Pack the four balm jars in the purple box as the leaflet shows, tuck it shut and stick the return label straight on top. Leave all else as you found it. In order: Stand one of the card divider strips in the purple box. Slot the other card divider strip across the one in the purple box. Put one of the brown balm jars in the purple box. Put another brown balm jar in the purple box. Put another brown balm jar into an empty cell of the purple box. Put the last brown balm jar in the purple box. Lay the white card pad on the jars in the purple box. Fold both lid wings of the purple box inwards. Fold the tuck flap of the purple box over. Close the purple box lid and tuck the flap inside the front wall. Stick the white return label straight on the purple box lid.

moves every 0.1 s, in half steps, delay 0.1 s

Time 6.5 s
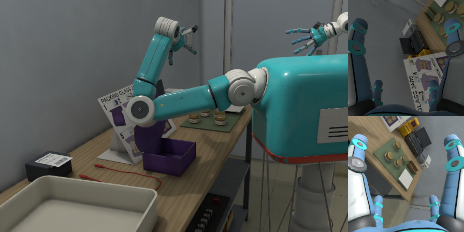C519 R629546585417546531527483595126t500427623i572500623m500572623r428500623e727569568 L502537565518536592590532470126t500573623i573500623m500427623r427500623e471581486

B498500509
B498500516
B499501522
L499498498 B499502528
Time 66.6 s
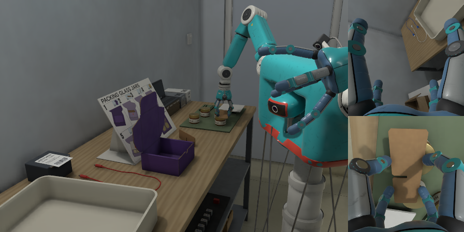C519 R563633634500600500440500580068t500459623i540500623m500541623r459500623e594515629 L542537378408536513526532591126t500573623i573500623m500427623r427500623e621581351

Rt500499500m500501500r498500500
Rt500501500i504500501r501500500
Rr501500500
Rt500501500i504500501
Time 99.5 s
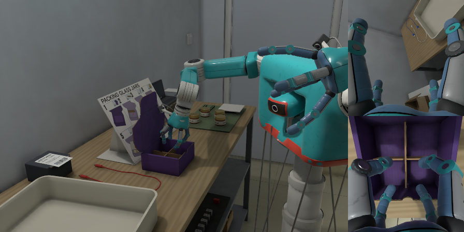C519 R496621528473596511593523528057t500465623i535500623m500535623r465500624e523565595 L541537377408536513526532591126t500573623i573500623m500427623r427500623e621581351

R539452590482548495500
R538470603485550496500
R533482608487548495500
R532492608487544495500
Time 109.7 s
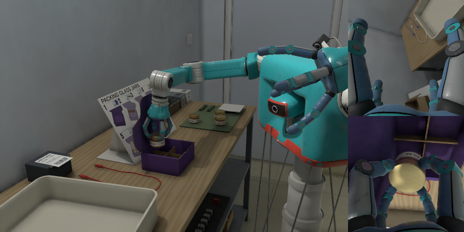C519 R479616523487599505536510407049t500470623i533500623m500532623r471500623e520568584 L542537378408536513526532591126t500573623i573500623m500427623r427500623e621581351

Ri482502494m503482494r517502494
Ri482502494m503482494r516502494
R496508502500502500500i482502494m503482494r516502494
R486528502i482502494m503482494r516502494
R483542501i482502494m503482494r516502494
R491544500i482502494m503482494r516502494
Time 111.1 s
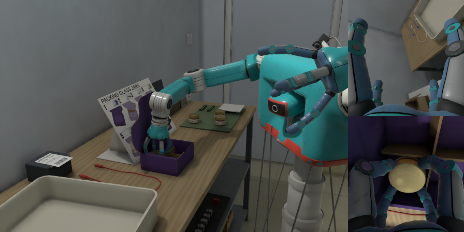C519 R478638524487599505536510407049t500470623i532500623m500532623r471500623e522578583 L542537378408536513526532591126t500573623i573500623m500427623r427500623e621581351

Ri483502494m503482494r516502494
Ri482502494m503482494r516502494
Ri482502494m503482494r516502494
Rt500506498i491501498m502490498r508501498
Rt500499500i501500500m500499500r501500500
Rt500498500i502500500m500501500r499500500
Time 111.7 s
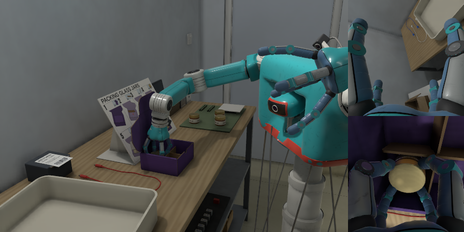C519 R478638524488599506536510407049t500470623i533500623m500532623r470500623e522578583 L542537378408536513526532591126t500573623i573500623m500427623r427500623e621581351

Rt500497500i503500500m500503500r498500500
hold
Rt500499500
Rm500500499
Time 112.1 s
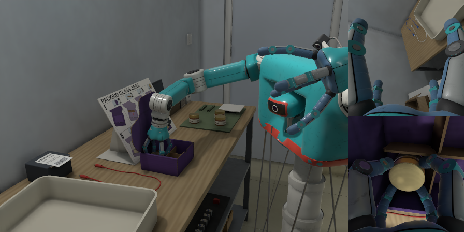C519 R478638524488599505536510407054t500467623i534500623m500534623r468500624e522578583 L542537378408536513526532591126t500573623i573500623m500427623r427500623e621581351

hold
Ri503500500
hold
Rm500500501
R502500499i502500500
hold
R502498499
R502478499
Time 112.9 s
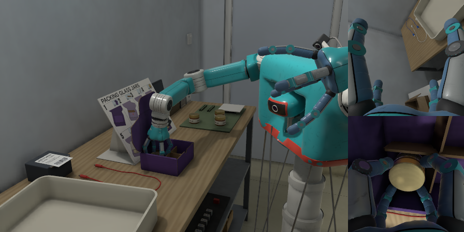C519 R478638524488599505536510407054t500467623i536500623m500534623r468500624e522578583 L542537378408536513526532591126t500573623i573500623m500427623r427500623e621581351

R502454499501500502500
R502436499i498500501r498500500
R503428503t500499500i497500500
R514416518
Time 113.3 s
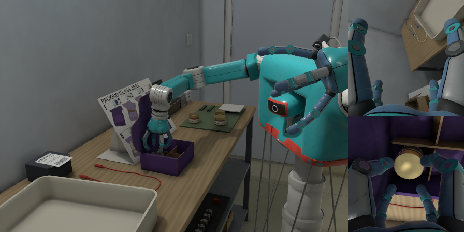C519 R479626524487599506535510407054t500467623i536500623m500534623r467500624e521573584 L542537378408536513526532591126t500573623i573500623m500427623r427500623e621581351

R525410537
R541430565
R553458586
R557480597
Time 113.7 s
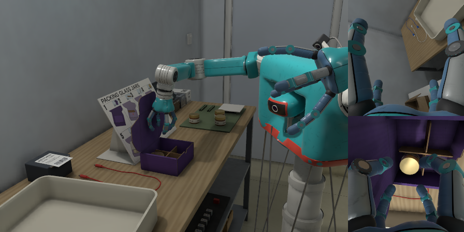C519 R487611537486599506535510407055t500466623i534500623m500534623r466500624e525566599 L542537377408536513526532591126t500573623i573500623m500427623r427500623e621581351

R559492601e560482603
R557500602e569480599
R553502603e577474593
R552506604
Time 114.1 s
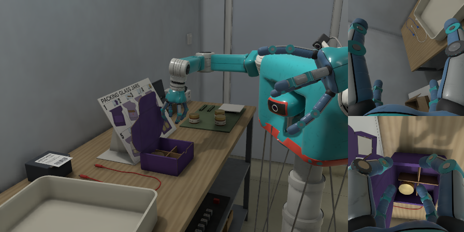C519 R499611560486599506535510407055t500466623i534500623m500534623r466500624e540561621 L542537378408536513526532591126t500573623i573500623m500427623r427500623e621581351

R550508605
R547510604
R545510605
R542512608
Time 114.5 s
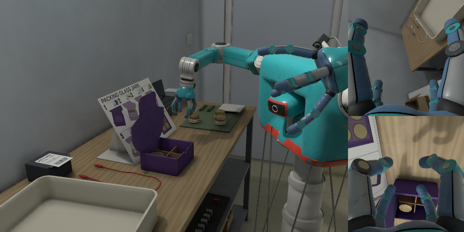C519 R510614583487599506536510407055t500466623i534500623m500534623r466500624e562552636 L542537378408536513526532591126t500573623i573500623m500427623r427500623e621581351

R541512609
R539510610
R535510611
R529510612501500502500
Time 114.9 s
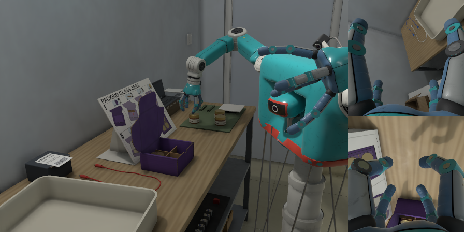C519 R518617607487599506536510407055t500466623i534500623m500534623r466500624e582536639 L542537378408536513526532591126t500573623i573500623m500427623r427500623e621581351

R525510613
R522508612
R516506608
R510504589502500499500
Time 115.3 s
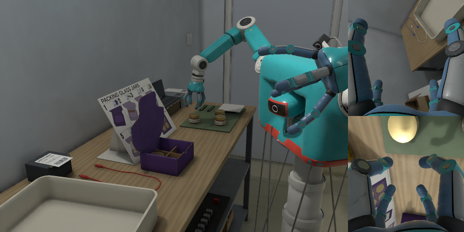C519 R523619631487599505535510407055t500466623i534500623m500534624r466500624e591527636 L542537378408536513526532591126t500573623i573500623m500427623r427500623e621581351

R506502565
R502500536
R501498513
hold
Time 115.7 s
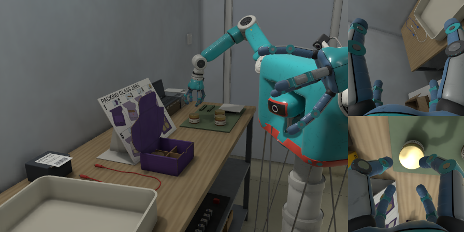C519 R524620641487599506535510407055t500466623i534500623m500534623r466500624e591527636 L542537378408536513526532591126t500573623i573500623m500427623r427500623e621581351

hold
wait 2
R499498498
hold
hold
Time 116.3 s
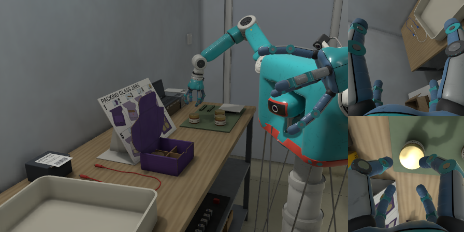C519 R524620640487599506535510407055t500466623i534500623m500534623r466500624e591527636 L542537378408536513526532591126t500573623i573500623m500427623r427500623e621581351

hold
R502520499t500495500i506500500m500506499r495500499
R503542501
R502550504i505500500m500505500r495500500
R502548504t500498500
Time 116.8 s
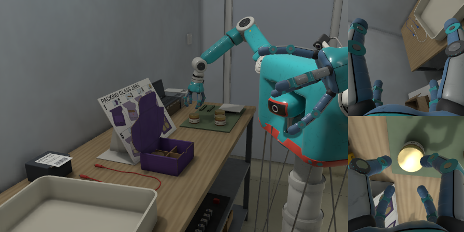C519 R524626640487599506535510407063t500462623i538500623m500538623r462500623e588530638 L542537378408536513526532591126t500573623i573500623m500427623r427500623e621581351

R501538502
R500530500
R502526499
R502524499
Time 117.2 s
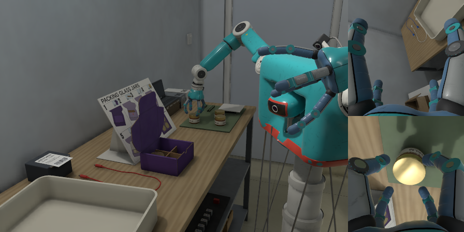C519 R524634641487599506536510407066t500461623i539500623m500540623r460500623e586535639 L542537378408536513526532591126t500573623i573500623m500427623r427500623e621581351

R500514500
R501504502
hold
hold
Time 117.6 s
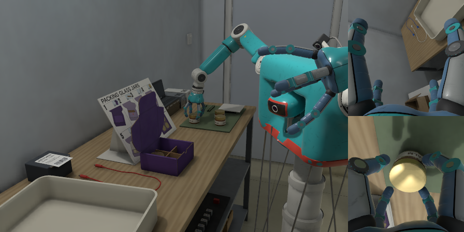C519 R524637641487599506535510407066t500461623i539500623m500540623r460500623e585536639 L542537378408536513526532591126t500573623i573500623m500427623r427500623e621581351

Rt500504500i496500500m500496500r504500500
Rt500505500i495500500m500495500r505500500
Rt500505500m500495500r505500500
Rt500505500i495500500m500495500r505500500
Rt500505500i495500500m500495500r506500500
Rt500505500i499500500m500494500r506500500
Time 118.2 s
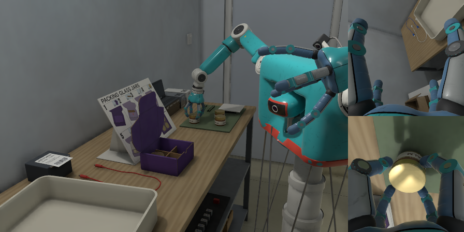C519 R524637641487599506535510407054t500467623i535500623m500534623r466500623e585536639 L542537378408536513526532591126t500573623i573500623m500427623r427500623e621581351

Rt500505500i501500500m500499500r506500500
Rt500501499i498500499m500497499r502500499
Rt500505498i490500498m500491497r508500497
Rt500510497i484500496m500483495r514500495
Rt500513496i482500495m500481494r517500494
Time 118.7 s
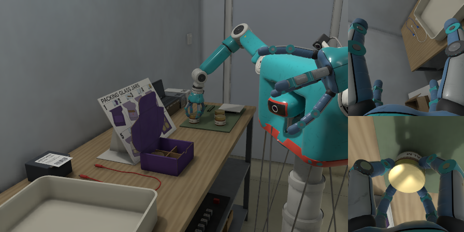C519 R524637641487599506535510407050t500469623i533500623m500532623r470500623e585536639 L542537378408536513526532591126t500573623i573500623m500427623r427500623e621581351

hold
Ri484500495r517500494
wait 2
R502474499
R500452496
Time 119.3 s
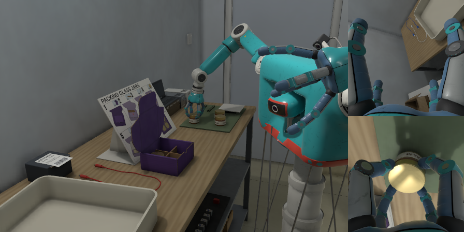C519 R524636641487599506535510407049t500470623i532500623m500532623r470500623e586535639 L542537378408536513526532591126t500573623i573500623m500427623r427500623e621581351

R495438485
R490434467
R484438437498500501500
R477448412
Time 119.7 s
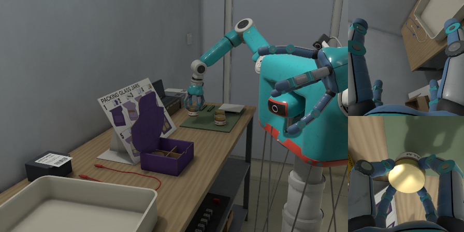C519 R522623633487599506536510407049t500470623i532500623m500532623r470500623e589529637 L542537378408536513526533591126t500573623i573500623m500427623r427500623e621581351

R473462398501500502500
R468474392
R468482390
R468486392
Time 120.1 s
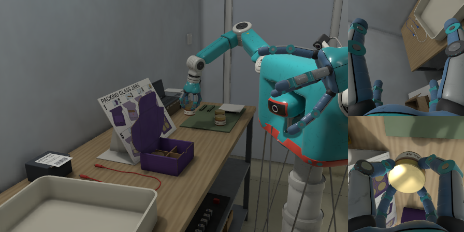C519 R515617610486599507536511407049t500470623i532500623m500532623r470500623e581537639 L542537378408536513526532591126t500573623i573500623m500427623r427500623e621581351

R468490392e422566497
R466492391
R465494389
R467498392499500498500
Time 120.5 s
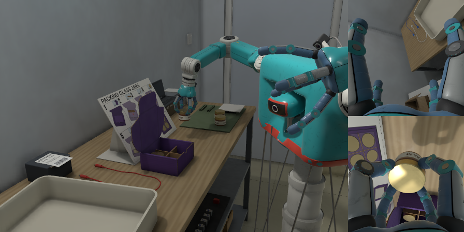C519 R507615586486599507535511407049t500470623i532500623m500532623r470500623e562552636 L542537378408536513526532591126t500573623i573500623m500427623r427500623e621581351

R462498392
R460500393
R458500394
R457500396498500501500
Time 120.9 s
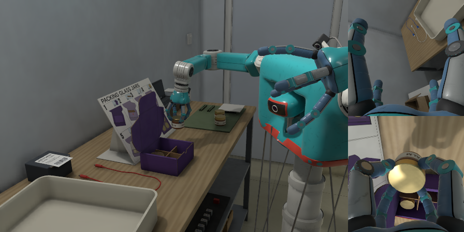C519 R498616562486599507535511407049t500470623i532500623m500532623r470500623e541564621 L542537378408536513526532591126t500573623i573500623m500427623r427500623e621581351

R454500400497500499500
R451498408
R456498428
R466496452m499482494
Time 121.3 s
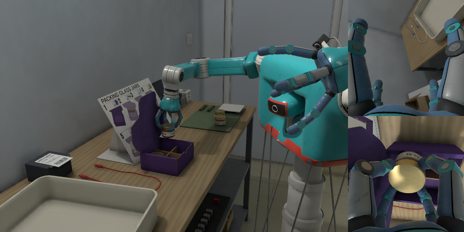C519 R487616542487599506535510407049t500470623i532500623m500532623r470500623e528569603 L541537377408536513526532591126t500573623i573500623m500427623r427500623e621581351

R483496477m499482494
Rm499482494
Rm499482494
Rm498482494
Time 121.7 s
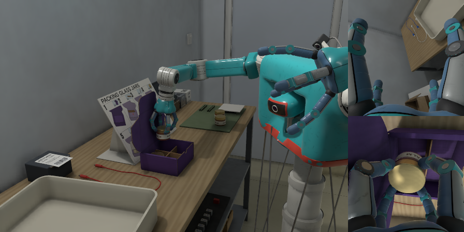C519 R485616539487599506535510407049t500470623i532500623m500532623r470500623e526569600 L542537378408536513526532591126t500573623i573500623m500427623r427500623e621581351

Rm498482494
Rm498482494
R501496502m498482494
Rm498482494
Rm498482494
Rm498482494
Rm498482494
Rm498482494
R501508506m498482494e502498504
R499530513499502498500m498482494
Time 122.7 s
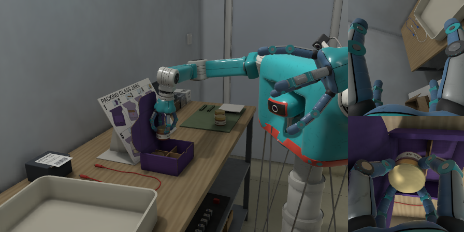C519 R485617540487599505535510407049t500470623i532500623m500532623r470500623e526569601 L542537378408536513526532591126t500573623i573500623m500427623r427500623e621581351

R497544514m498482494
R500546509m498482494
R500544500m498482494
R500542496m498482494
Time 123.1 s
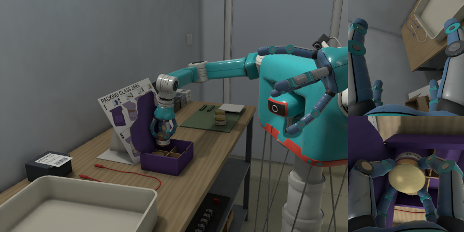C519 R485627542488599505535509407049t500470623i532500623m500532623r470500623e527573601 L542537378408536513526532591126t500573623i573500623m500427623r427500623e621581351

R502540495m498482494
R503534492m498482494
R503528492m498482494
R502522495m498482494
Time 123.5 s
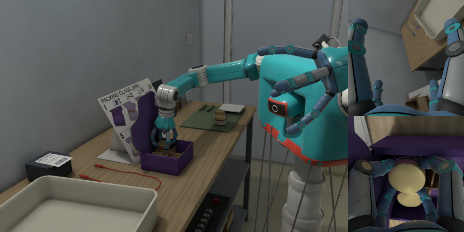C519 R485636540488599505535509407049t500470623i532500623m500532623r470500623e528578600 L542537378408536513526532591126t500573623i573500623m500427623r427500623e621581351

R501514497m497482494
Rm497482494
Rm497482494
Rm497482494
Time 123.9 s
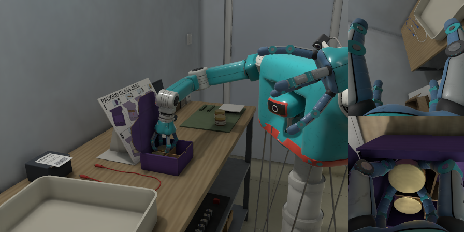C519 R485639540488599505535509407049t500470623i532500623m500532623r470500623e528579599 L542537378408536513526532591126t500573623i573500623m500427623r427500623e621581351

Rm497482494
R503498501t500506498i492500498m499491498r508500498
Rt500499500i499500500m500499500r501500500
Rt500498500i501500500m500501500r499500500
Rt500498500i502500500m500502500r498500500
